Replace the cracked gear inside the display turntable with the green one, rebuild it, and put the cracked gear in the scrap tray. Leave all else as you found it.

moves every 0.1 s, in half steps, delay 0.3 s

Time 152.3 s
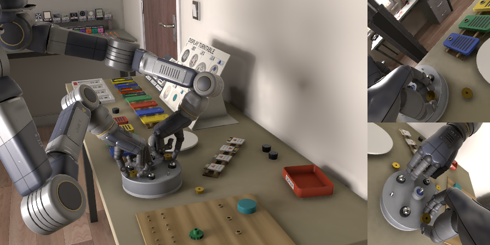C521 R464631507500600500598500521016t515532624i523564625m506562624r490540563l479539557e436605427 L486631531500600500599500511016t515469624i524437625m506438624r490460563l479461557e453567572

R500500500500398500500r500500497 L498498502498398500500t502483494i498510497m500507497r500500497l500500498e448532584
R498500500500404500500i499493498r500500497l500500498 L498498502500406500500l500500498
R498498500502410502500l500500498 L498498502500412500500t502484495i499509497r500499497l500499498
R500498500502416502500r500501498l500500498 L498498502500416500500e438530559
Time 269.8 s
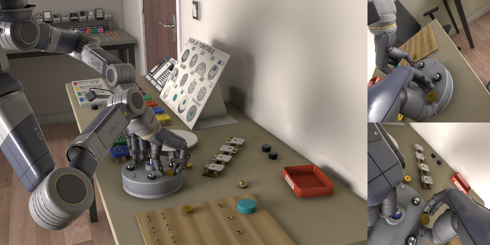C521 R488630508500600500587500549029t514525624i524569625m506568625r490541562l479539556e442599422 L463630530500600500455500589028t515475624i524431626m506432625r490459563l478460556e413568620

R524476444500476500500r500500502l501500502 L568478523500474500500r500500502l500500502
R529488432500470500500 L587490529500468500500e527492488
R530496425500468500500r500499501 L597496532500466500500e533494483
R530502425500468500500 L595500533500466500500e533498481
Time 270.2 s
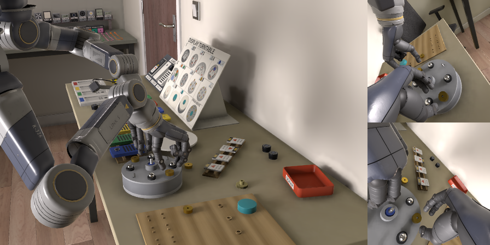C521 R490623503500600500583500556029t515525624i524569626m506568625r490541564l478539558e442594415 L470622533500600500447500585029t515475624i524431626m506432625r490459565l479461559e416566620

R527514432500470500500 L587514529500468500500r500501500e530506480
R521526442500474500500 L574528526500472498500e528512478
R513542465500482500500 L547546516500480498500e517524481
R505554486 L521560508e505532484
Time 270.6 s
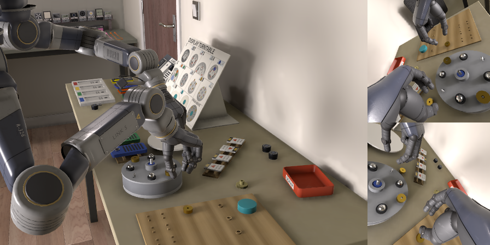C521 R497623487500600500567500574029t515525624i524569626m506568625r490540566l479539559e436589404 L491622539499600500427499568029t515475624i524431626m506432625r490459566l478461560e423565616

R498552498500498500500 L502560504e499530488
R496540500 L498546500
R496522500 L496524498
hold
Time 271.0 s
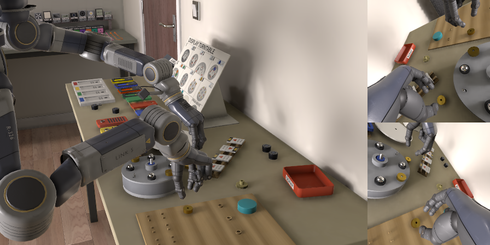C521 R500633480500600500559500581029t515525624i524569626m506568625r490540566l479539559e432592403 L501633543499600500419500559029t515475624i524431626m506432625r490460566l478461560e425571613

L498500500500498500500
hold
hold
hold
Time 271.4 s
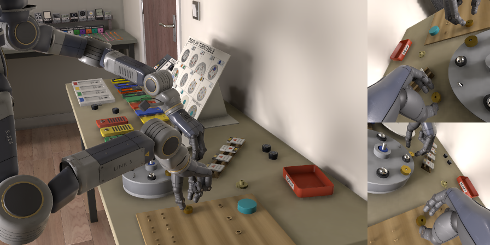C521 R499637480500600500559500581029t515525624i524569626m506568625r490540566l479539559e431593404 L500638542500600500419500559029t515475624i524431626m506432625r490460566l478461560e424573612

hold
R498510502t500498500i500502500m500502500 L500508496t500502500i500499500m500498500
R500520502 L502520496
R500522502 L500524496
R498520500 L498522500
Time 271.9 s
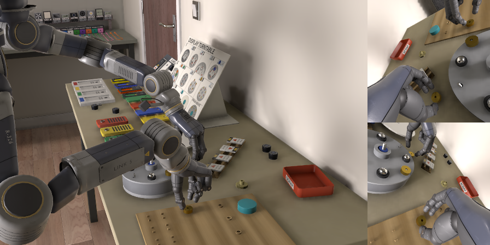C521 R499637480500600500559500581029t515525624i524569626m506568625r490540566l479539559e431593404 L500638542500600500419500559029t515475624i524431626m506432625r490460566l478461560e425573611

L498512500
R498502500
Li500499500
L498500500
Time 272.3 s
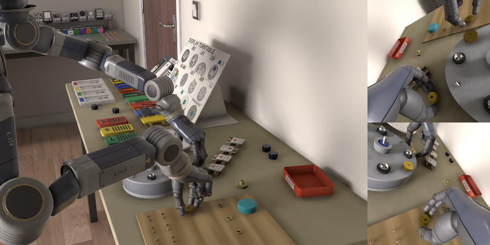C521 R500642480500600500559500581032t515523624i524570626m506570625r490540566l479539559e430595405 L501643542499600500419500559032t515477624i524430626m506430625r490460566l478461560e425576610

Rt500504500i500495500m500496500 Lt500496500i500505500m500504500
Rt500505500i500494500 Lt500491500
Ri500494500m500495500 Lt500496500i500506500m500504500
Rt500504500i500494500m500495500 Lt500496500i500506500m500505500
Rt500504500m500495500 Lt500497500
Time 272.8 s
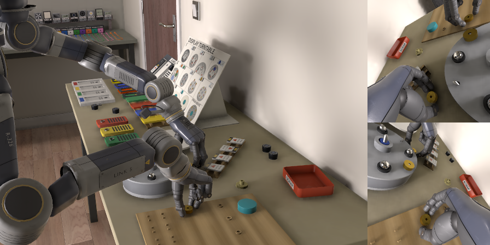C521 R500642480500600500559500581029t515524624i524568626m506569625r490540566l479539559e430595405 L501643542500600500419500559029t515475624i524432626m506431625r490460566l478461560e425576610

Rt500504500m500496500 Lm500505500
Rt500501500m500500499 Lt500499500i499503499m500501500
Rt501506498i499495498m500498499r500500499l500500499 Lt501494498i499505498m500502499r500499498l501500498
Rt502512497i499493498m500496498r500500497l500500497 Lt501488497i499507498m500504498r500500497
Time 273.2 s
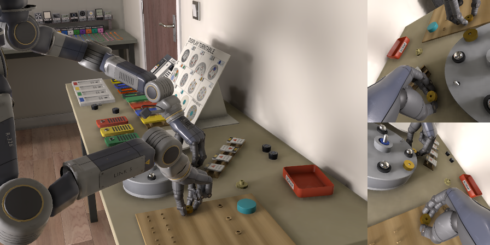C521 R500642480500600500559500581019t515529624i524563626m506563625r490540566l479539559e430595405 L501643542500600500419500559019t515470624i524437626m506436625r490460566l478461560e425576610

Rt502514496i499492497m500495498 Lt501486496i499507498m500505498l501500497
R498496500i499491497m500495498r500500497l501501497 L498496500t501486496i499508498m500506498r500500497l501500497
R498482500t501513496m500495498r500500497l501501498 L498482500m500507498r500500497
R498464500t501511497i498492498m500496499l501501498 L498462500t502487496l501500497
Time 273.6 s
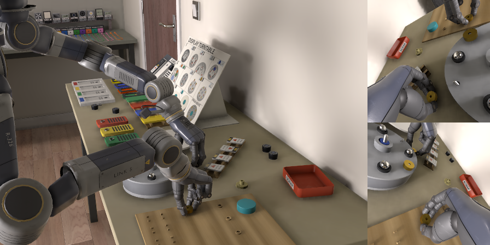C521 R500642480500600500559500581016t515530624i524562626m506561624r490540564l478540558e430595405 L501643542500600500419500559016t515469624i524439625m506437625r490460564l479461558e425576610

R498444500t501509498i498493499m500497500r500500497l500500498 L498436498r500500497e507466511
R496430500i498493498l500500498 L496420496e509456513
R487432507500494500500m500497499r500501497l500500498 L485422489500496500500r499500497l500500498e505462512
R471446518500486500500t502509498l500501498 L470436480500488500500e501474510
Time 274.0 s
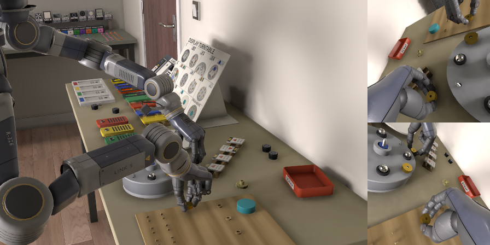C521 R500637480500600500559500581016t514531624i524562626m507561624r490540561l479541555e431593404 L501638542499600500419500559015t515469624i525439626m506438625r491460561l480461555e425572612

R455462534500476500500 L451462466500480500500
R439476545500470500500t502509498i499494499r500501498l500501498e516488503 L438484457500476500500t502488496m500506497r500499499l500499499
R434488547500466500500e514492505 L447500462500478500500
R432498548500466500500i499494498r500501499e515498511 L464510475500484500500
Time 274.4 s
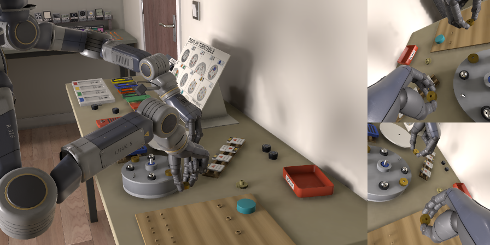C521 R496624483500600500553500585016t515530624i524561626m507561625r490541558l478541552e435588402 L496623539500600500416500554015t515469624i525439626m506438625r490460558l479461553e425566614

R432500550500466500500r500502499 L481510487500492500500
R432500550500466502500 Lt502486497r500499499l500499499
R432502548500466502500t501508498i499495498m499498499
R437502545500468500500
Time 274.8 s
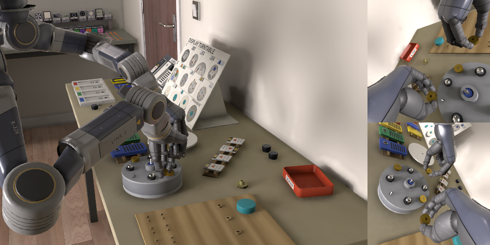C521 R482622494500600500530500595016t515530624i524562626m507561625r490542556l478542551e438587404 L487623532500600500409500541015t515469624i525439626m506438625r490460557l479460552e425570613

R449506536500474500500t501509498i499494499 Lt502487496r499499499l500499499
R466510523500484500500t501510497i499493498m500497499 Lt502489496i498507498m499505498
R483508511502492500500 Lt502490497i498506498m499504499r499498499
Lt502491497
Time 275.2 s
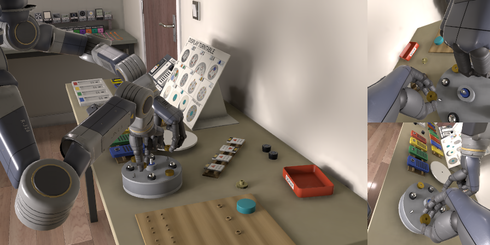C521 R468622504500600499505501600016t515530624i524562625m506561625r490543556l478542551e443588409 L487624532500600500409500541015t515469624i525439626m507438625r490459557l478459551e425570612

Lt502488497i499507498m500505498r500499500
R498498498 Lt502487496i499508497
Lt501486496
Lm500505498
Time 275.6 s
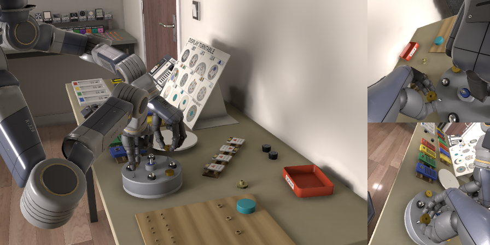C521 R465624507500600500500500600016t515530624i524562626m506561625r490543556l478542551e443589410 L487624532500600500409500541016t516469624i524439626m506438625r489457556l478458550e425570612

Li498508498
L496500498
hold
hold
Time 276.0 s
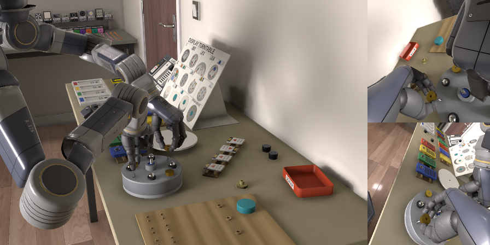C521 R465624507500600500500500600016t515530624i524562626m506561625r490543556l478542551e442589409 L487624532500600500409500541015t515469624i524439625m506438625r490457556l478458550e425570612

L498498500
hold
R498506500 L496506500t502487496
R500520500 L494518500
R500526498 L494524500
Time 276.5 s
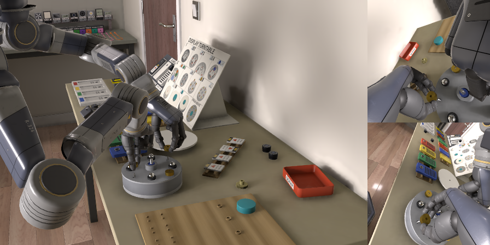C521 R465624507500600500500500600016t515530624i524562626m506561625r490543556l478542551e442589409 L486624532500600500409500541015t515469624i524439626m506438625r490457556l478458550e425570612

R500520498 L496522500
R498516500e500500500 L498516500
R498514500 L498514500
R500510498500508500500 L498512500500508502500
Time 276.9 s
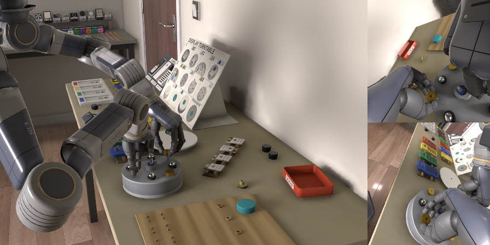C521 R465628506500600500500500600016t515530624i524562626m506561625r490543556l478542551e440591410 L486628532500600500409500541015t515469624i524439626m506438625r490457556l478458550e424573612

R498504498498524500500 L498504500500524500500
R498500498498540500500 L496500500500540500500e507458513
R498500498500554500500t500511497i499492498m500496498 L496502500502554500500
R498500498500554498500t501512497i499491498m500495498 L496502500502562500500
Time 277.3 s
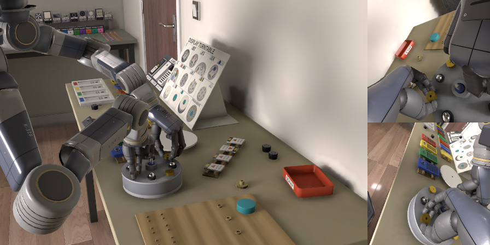C521 R465630507500600500508500600016t515530624i524562626m506561625r490543556l478542551e439592409 L486630532500600500412500548015t515469624i524439626m506438625r490457556l478458550e423573613

R498500498500540498500t501511497i499492498 L498500500500566500500
R498500498500528500500t501508498i499493498m500496498 L498500500500568502500
R498500498500528500500t502510498 L498500500500572500500
R498500498498530500500t502509498 L498500500500578500500
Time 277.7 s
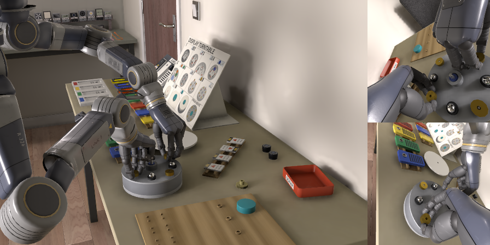C521 R465630506500600500543500590015t514531624i524562626m506561625r490543556l478542551e432599411 L486630532500600500441500581015t515468624i524439626m506438625r490457556l478458550e426563614

R498500498498532500500t502511497i498492497m500495498 L498500498500584500500
R498500498500532500500t502509498i498493498 L498500498500588500500e552512446
R498500498500532500500t501510497i498492497 L498500498500590500500
R498500498500534500500t502511497 L498500498500592500500e565488429
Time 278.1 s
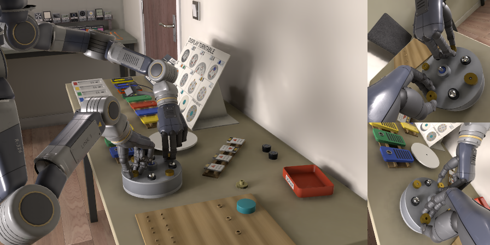C521 R465630506500600500562500578016t514531624i525562626m506561624r490543556l478542551e427604414 L486630532500600500495500600015t515468624i524439626m506438625r490457556l478458550e431568608

R498500498500534498500t501508498i499493498m499497499 L498500496500592500500
R496500498500534498500 L498500496502590500500
R496500498498534500500 L498500496502590500500e551478412
R498500498498534500500 L496500496500590500500
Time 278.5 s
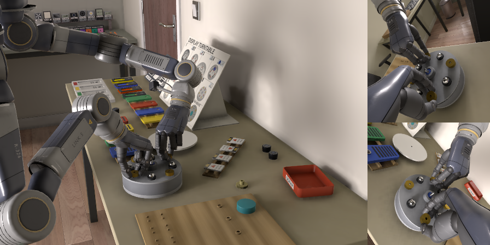C521 R465630506500600500580500560016t515530624i524562626m506561624r490543556l478542551e423609420 L486630532500600499559500580015t515469624i524439626m506438625r490457556l478458550e444566594

R498500500500546500500 L496500498500588500500
R498500500500562500500t501511497i498492498m500495498e485524567 L496500498502582498500e526480428
R496500498500554500500 L496500496502560498500
Rt502510498m500497499
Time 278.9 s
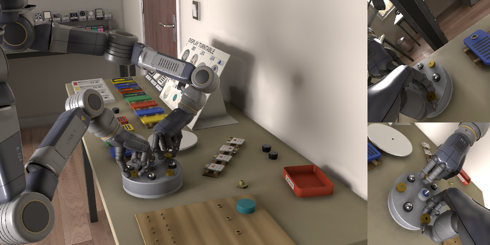C521 R465630506500600500594500534016t515530624i524562626m506561624r490543556l478542551e419614430 L486630531499600499596501526015t516470624i524439626m506439625r490457556l478458550e453563576

Rt502510497m500496498 L498500498500506500500
R498500498498500500500t502511497i499491497 Lt499486496
hold
hold
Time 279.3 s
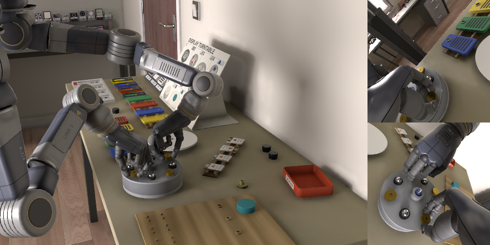C521 R465630506500600500599500510016t515531624i524562626m506561624r490543556l478542551e418616436 L486630531499600500600501500015t516470624i524439626m506439625r490457556l478458550e455560570

R498500500500498500500t501510497i498492497
R498500498500492500500t500505499i499496499m500498499 L498500498500492498500t500493499i499504499m500502500
R498500498500482500500t501500500i500501500m500501500 L498502498500480498500t501500500i500499500m500499500
R498500498500462500500t500498500i500502500m500502500 L500502498500462498500t501502500i500498500m500498500
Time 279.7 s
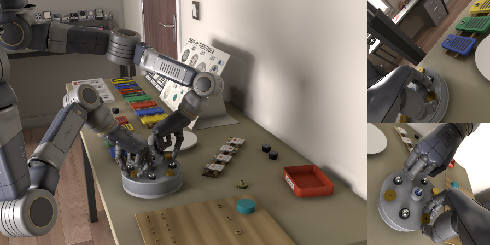C521 R465630506500600500599501511015t515531624i525562626m506560624r490543556l478542551e419616437 L486630531499600500600501500015t515470624i524439626m506439625r490457556l478458550e455560570

R500500500502442500500t500497500i500503500m500503500e515478439 L500502498500444500500t501503500i500497500m500497500
R500500500502424500500t499496500i500503500m500504500 L500502500500424500500t500504500i500496500m500496500e477514562
R498500498500414500500t500496500i500503500 L500500502500412498500
R498498500500408500500t500498500i500504500m500503500r500499501l500499501 L498498504500408498500t500501500i500498500e459518586
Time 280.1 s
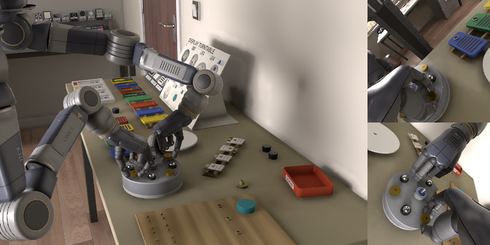C521 R465630506500600500593500537020t515529624i524564626m506562624r490543556l478542551e419613429 L486631531500600500596501526020t516472624i524437626m506437625r490457556l478458550e453563575

R498498502502406500500r500499502 L498498502500406500500i500496500m500498500r500501502l500501501
R500498502502408500500r500499503l500499503 L498498502500406500500e442518579
R500498502502408500500e568432477 L496498502500408500500t499500500i500498499r500502506l501502505
R500498502502406500500l501499503 L496500502500408500500r500501504l501501504e439506567
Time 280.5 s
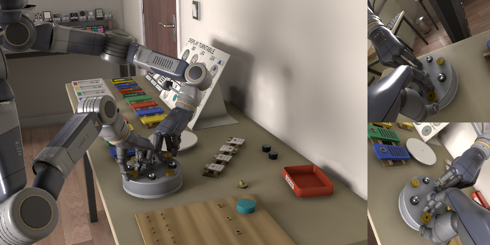C521 R465631506500600499549501587027t515525624i524568626m506566624r490542557l478541551e430601412 L486631531500600500558500581026t516474624i524433626m506434625r490457556l478458551e444566594

R500496502502408502500m500501501r500500502l501499502 L498500502498408500500m500499500l501501506
R500496502502414502500i499500500 L498498502498414498500r500500502e456482548
R498498504502422500500i499499500r500500503l500500502 L496498500500422498500r500500502l500501504
R496498502500426500500l500500502 L496498498500426500500r500500502l500500502e480484522
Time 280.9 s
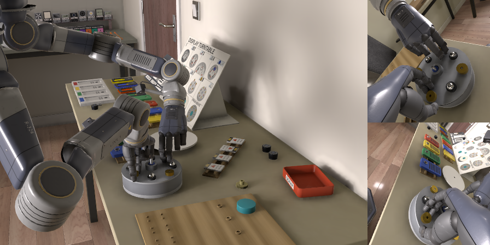C521 R465631506500600499482501598027t515525624i524569626m506567624r490542559l478540554e445587410 L486631532500600501492499600027t515474624i524432625m506433625r490459561l479460555e431568609

R496498500500428500500 L496498496498430500500r500500502e473532508
R498500500500430500500r499500502l500500502 L498500498498430500500r500500502e465574495
R498500500500428500500 L498500500500426500500e471580482
R498500500500426500500r500500502l500500502 L500498502502424500500
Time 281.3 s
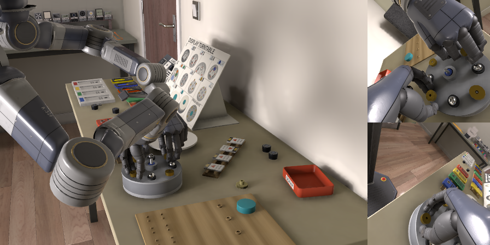C521 R465630507500600500431500573027t515525624i523568626m506568625r490542562l478540557e456582420 L486631532500600500440500580028t515474624i524432625m506432625r490459564l478461559e425567614

R498498500502450500500 L502496502502446498500r500501501
R498500500500480500500r500499501l501500501 L500498500500478498500
R498500498r500499501
hold
